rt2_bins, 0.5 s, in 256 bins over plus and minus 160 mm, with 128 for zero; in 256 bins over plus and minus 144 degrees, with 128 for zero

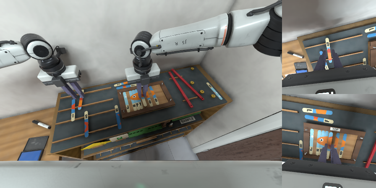R 451 -6 55, 0 0 -100, 27 -96 0, 14. L 446 313 52, 0 0 -100, 19 -98 0, 25. Base. Head 0 54. Camera 143 0 488, 58 0 -81, 0 -100 0

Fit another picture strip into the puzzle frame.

0 128 129 117 128 128 128 255 127 128 114 128 128 128 206 128 128 128 128 128
